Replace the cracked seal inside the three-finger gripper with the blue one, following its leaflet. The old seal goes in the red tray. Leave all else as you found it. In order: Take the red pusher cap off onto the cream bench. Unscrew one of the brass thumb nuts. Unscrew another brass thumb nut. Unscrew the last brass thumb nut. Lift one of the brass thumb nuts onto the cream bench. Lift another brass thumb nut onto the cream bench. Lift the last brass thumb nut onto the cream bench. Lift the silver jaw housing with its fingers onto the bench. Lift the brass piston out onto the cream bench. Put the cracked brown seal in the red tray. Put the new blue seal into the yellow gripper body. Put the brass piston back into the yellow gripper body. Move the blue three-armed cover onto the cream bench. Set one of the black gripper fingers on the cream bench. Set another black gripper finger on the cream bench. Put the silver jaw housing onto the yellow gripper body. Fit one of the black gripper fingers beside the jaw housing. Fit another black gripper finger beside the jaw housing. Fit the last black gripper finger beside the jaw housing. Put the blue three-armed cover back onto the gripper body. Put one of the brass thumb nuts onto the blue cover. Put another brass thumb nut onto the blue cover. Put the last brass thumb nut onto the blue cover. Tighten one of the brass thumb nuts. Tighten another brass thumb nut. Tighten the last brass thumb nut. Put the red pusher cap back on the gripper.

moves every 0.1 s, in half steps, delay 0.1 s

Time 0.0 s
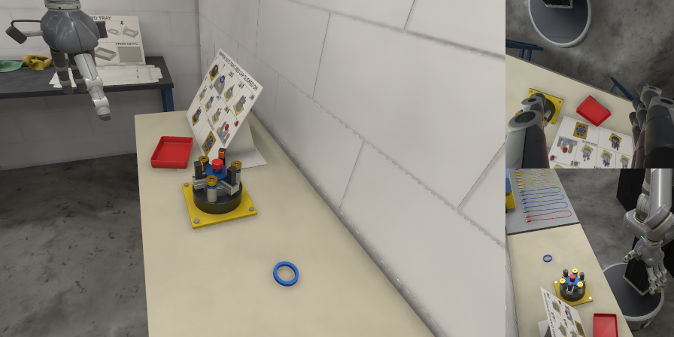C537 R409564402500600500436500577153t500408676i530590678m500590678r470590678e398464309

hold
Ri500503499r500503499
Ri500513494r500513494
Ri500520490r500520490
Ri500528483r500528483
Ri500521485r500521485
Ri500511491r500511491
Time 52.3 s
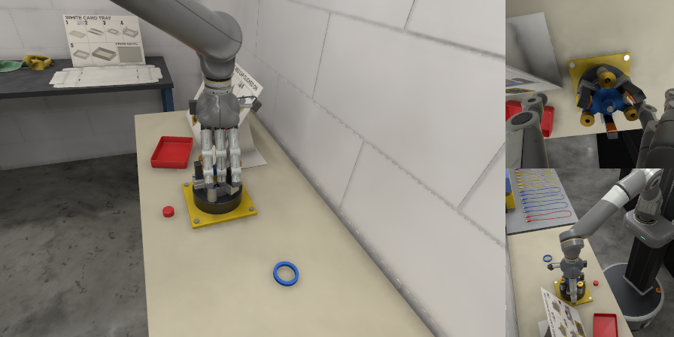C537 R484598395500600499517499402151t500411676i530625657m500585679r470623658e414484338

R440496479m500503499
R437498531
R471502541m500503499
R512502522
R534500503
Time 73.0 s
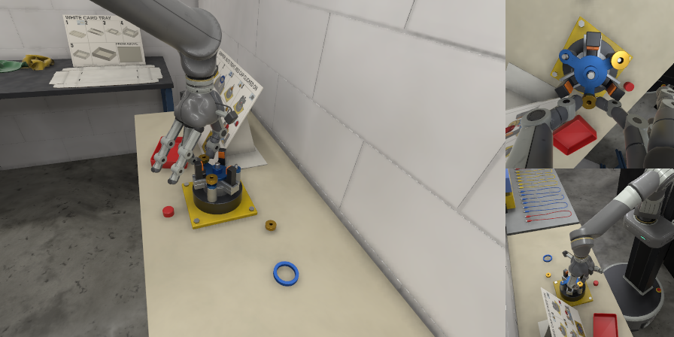C537 R474597395500600500436500423021t500476675i530615665m500520677r470615665e402485344

Ri500492505r500492505
Ri500492505r500492505
R501498498i500494504r500492505
R501488498i500493504r500492505
R500474500i500496502r500492504
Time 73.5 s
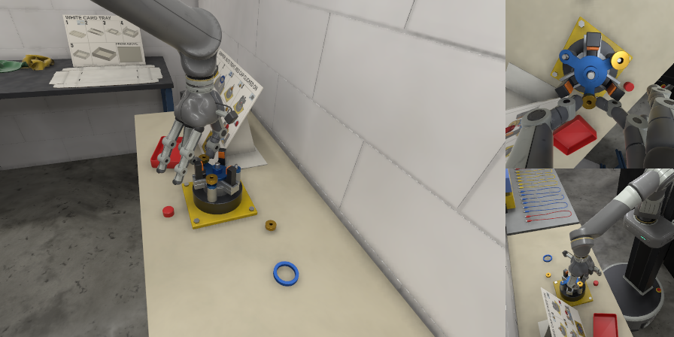C537 R474596395500600500436500423021t500476675i530603673m500520677r470603673e402484343

R500458500
R503450499500498500500i500498501
R515454502500484500500i500497501r500497501
R533466504499468502500
R552480504499452502500
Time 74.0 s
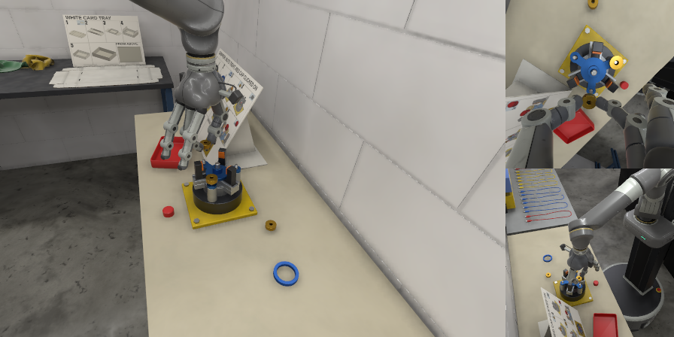C537 R477585396500600500447500416021t500476675i530598675m500520677r470596676e404482340

R566492509500438500500i500496501
R570500509500434500500
R569510506500434500500
R569520506500434500500
R568530508500434500500
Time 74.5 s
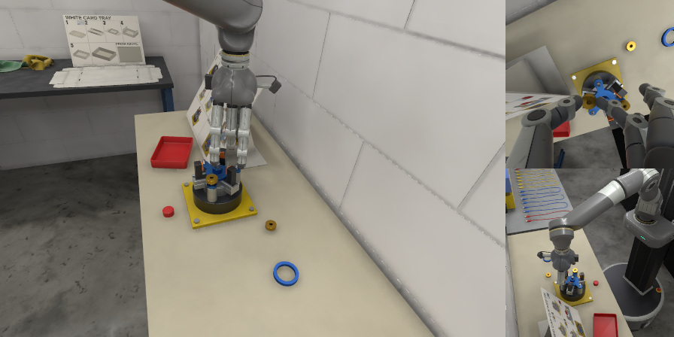C537 R496586398500600498507498400021t500476675i530594676m500520677r470595676e420491342

R564542507500438500500
R560552507501442498500
R551564506503450499500
R543576504503458499500
R533588504501468498500
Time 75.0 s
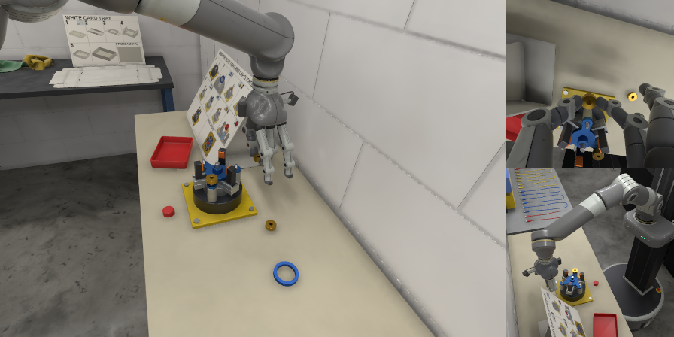C537 R512602400500600498556498417021t500476675i530594676m500520677r470595676e436505344

R521590504501478498500
R509580501501490498500
R502566501501498498500
R500544500
R498526499t500508498m500488496
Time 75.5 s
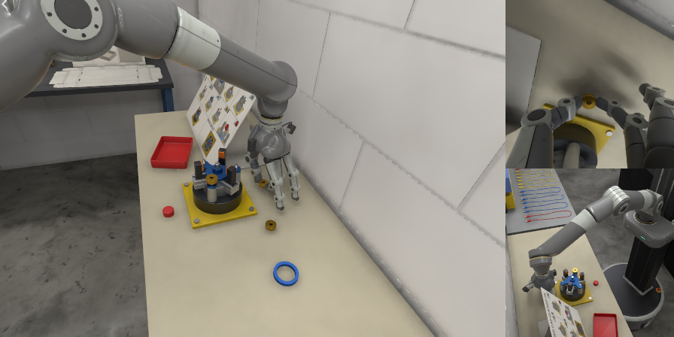C537 R515622400501600498565498424021t500476675i530594676m500520677r470595676e441516347

R498510499t500503499m500496499
Rt500499500m500501500
Rt500497500m500502500
Rt500496500m500502499
Rt500494500m500503499
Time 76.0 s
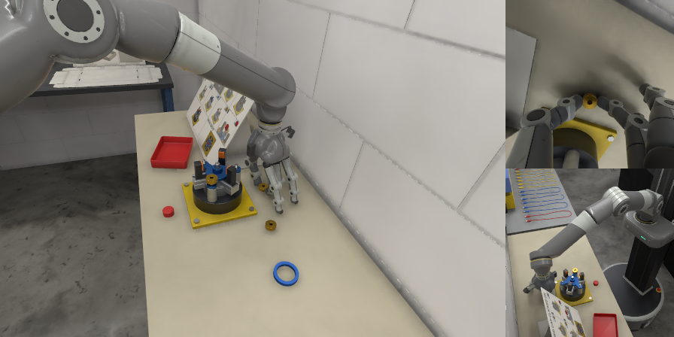C537 R515623400501600499564498424025t500475675i530594676m500523678r470595676e441516347

Rt500492501i500514493m500506500r500514493
Rt500491502i500517491r500520489
Rt500491502i500521488r500520488
Rt500492502i500515490r500515489
Rt500493501i500512491r500510492
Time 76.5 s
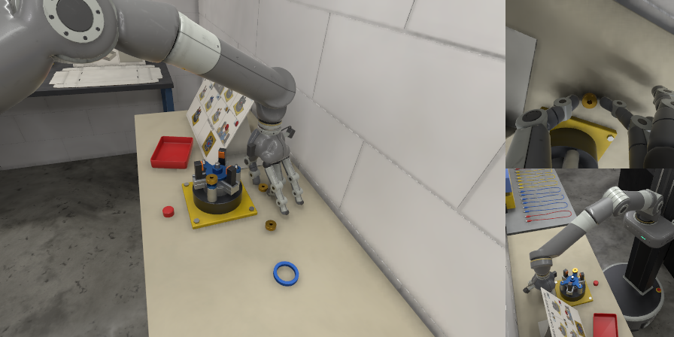C537 R515623400501600499564498424038t500468675i530616664m500528678r470617663e441515347

Rt500494501i500508493r500507494
hold
Rt500496501i500503497
Rt500497501r500501499
R499500502r500501499
R499480502t500498501
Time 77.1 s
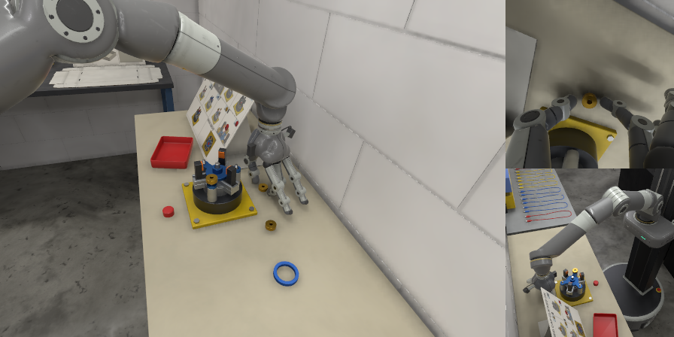C537 R515623400501600499564498424041t500465676i530624657m500528678r470624658e441515347

R497454501500498500500t500499501
R492424495500494500500t500504500
R484410485500490500500t500505499
R470412476500482500500
R457420468499474502500t500502499
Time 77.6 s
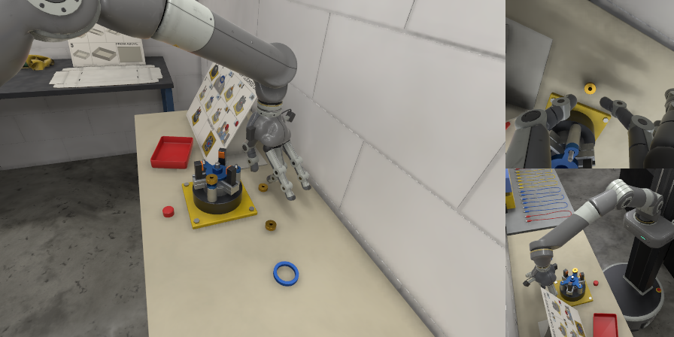C537 R512605398502600499569498428039t500466676i530624657m500528678r470625657e435502342

R446430461499468502500t500504499i500499501m500495499r500499501
R440440457499466502500t500501500i500501500m500500501r500501500
R436452452499462502500t500504499i500499502m500494498r500498502
R432462450499460502500t500500501i500500501m500502500r500500499
R431472449498460503500
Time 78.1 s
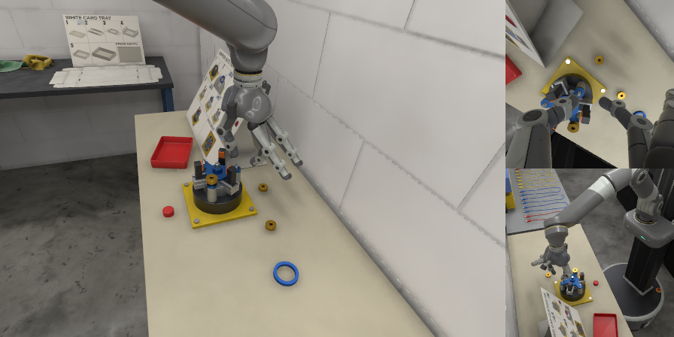C537 R497589386502600500589499454032t500470675i530625657m500525677r470623658e422481328

R432484450498460503500m500504501r500504497
R446502458498466503500i500501499
R460518470499476502500r500504496
R479538484499488502500r500501499
R493548496
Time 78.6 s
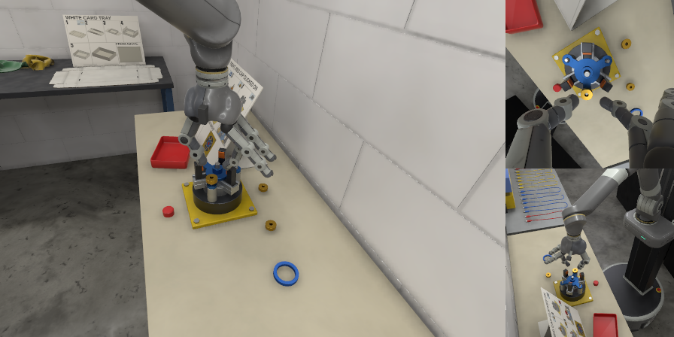C537 R482589375501600501599499483037t500469676i530623658m500528678r470625656e415473319

R500544500
R500532500t500505499i500501499m500497500
R500516500t500506499m500496500
Rm500496500
Rt500505500m500496500
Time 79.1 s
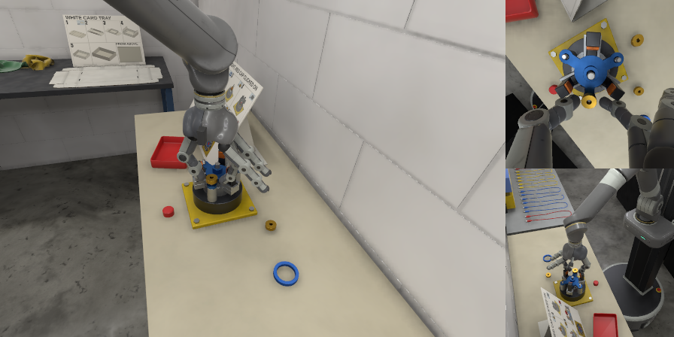C537 R482597375500600500599500483030t500473676i530623659m500526678r470625657e418475322

Rt500504500i500502498m500496500
Rt500499500m500496500
Rm500496500
Rt500503499m500497499r500499501
Rt500509498i500499500m500492497r500494505
Rt500514496i500495504m500486494r500493506
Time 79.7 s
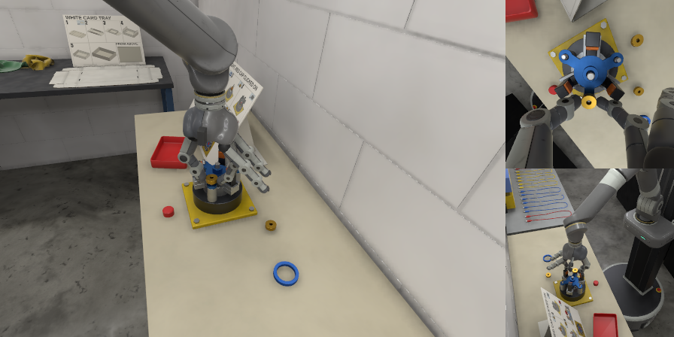C537 R482597375500600500599500483024t500474676i530622660m500521678r470624657e418475322

Ri500493506m500485494r500492506
Rt500512496i500494505m500484494r500492506
Ri500495503r500492506
Ri500495503r500492505
Rr500492505
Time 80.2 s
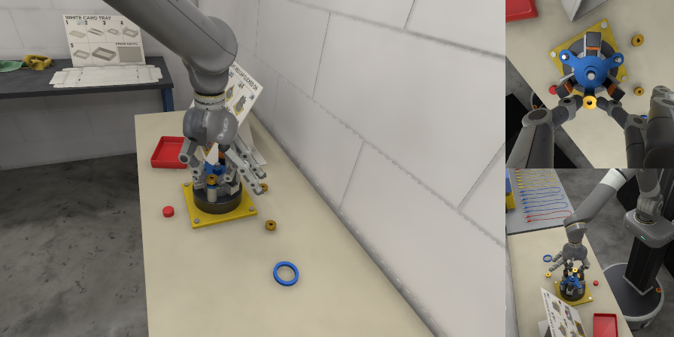C537 R482597375500600500599500483021t500476676i530609670m500521677r470612667e418475322

R500498500i500502499r500492505
R500488500r500492505
R500474500r500492505
R500458500
R501448498500504500500
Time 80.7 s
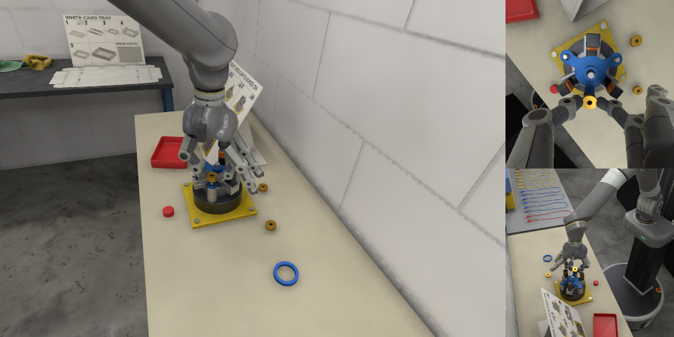C537 R482593375500600500599500483021t500476676i530607671m500521677r470600674e416474320

R507460493500520500500
R516478486500540500500
R525492480499564502500
R531500474500580500500
R532510473498586499500
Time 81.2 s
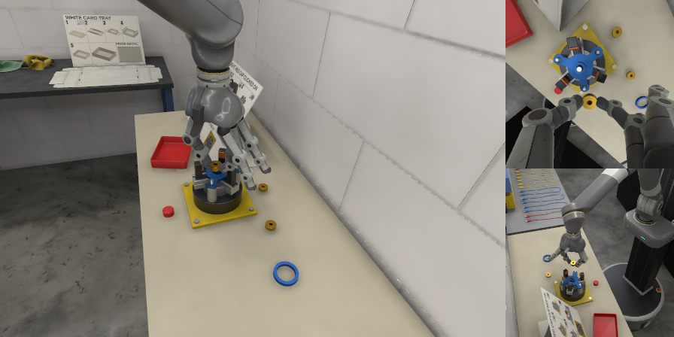C537 R486586371500600500585500447021t500477676i530608671m500521677r470598675e415473319

R532516473498586499500
R532522473498584499500e513512513
R532526473498582499500
R530534472499582497500
R528544475499578497500
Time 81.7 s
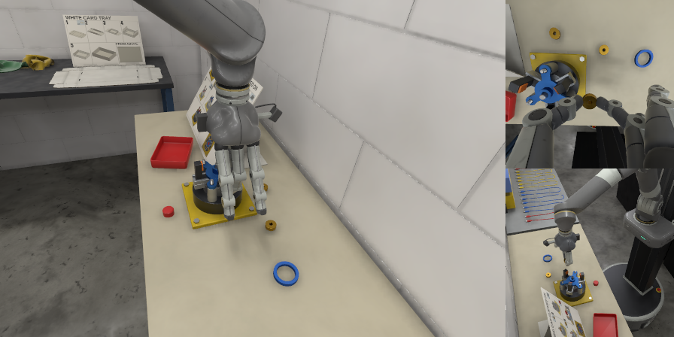C537 R495592364500600498518499402021t500477676i530608671m500521677r470598675e418477325

R527554477500572500500
R526564478500566500500
R521576482498554499500
R513582487498538499500
R507576493501520498500
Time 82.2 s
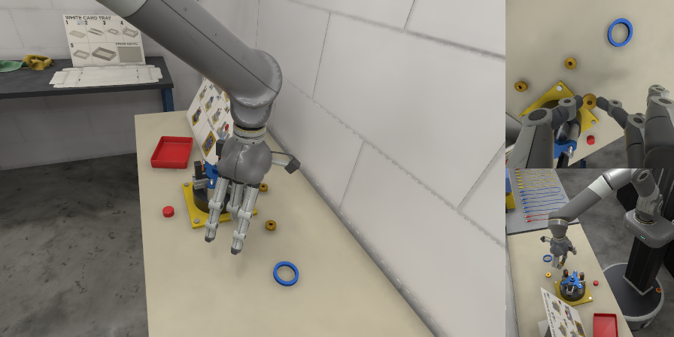C537 R501610358499600498456497410021t500477676i530608671m500521677r470598675e425487335

R503562495501508498500
R499542497
R499524502t500509497m500488496
R499510502t500503499m500496499
Rt500499500m500501500
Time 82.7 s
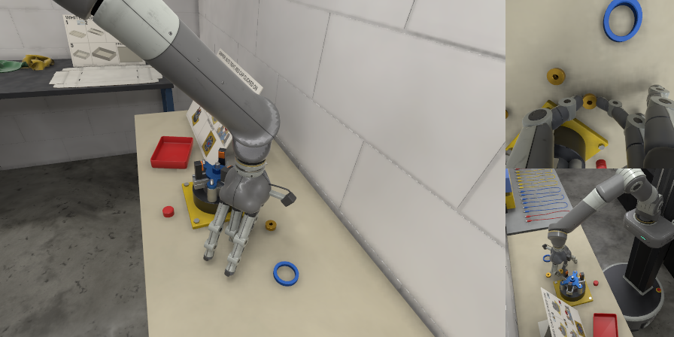C537 R502623357499600498451498413021t500477675i530608671m500521678r470598675e429492337

Rt500497500m500501499
Rt500496500m500502499
R500502500t500494501m500503500
R500502500t500491501i500508494m500505500r500513492
Rt500491501i500507495r500516490
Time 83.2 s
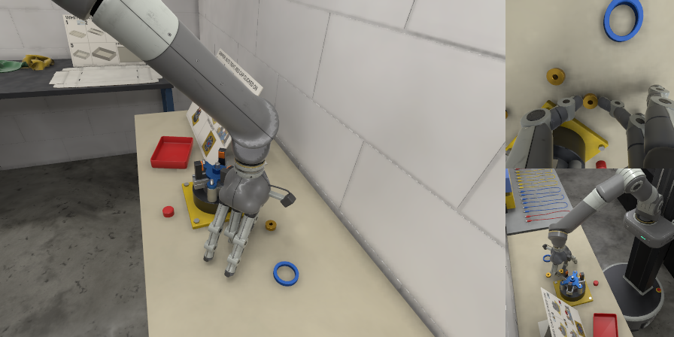C537 R502623357499600498451498413028t500475675i530608670m500525678r470598675e429492337

Rt500491501i500513490r500516490
Rt500492501r500515489
Rt500493502i500506495r500511491
Ri500505495
Ri500504496r500504496
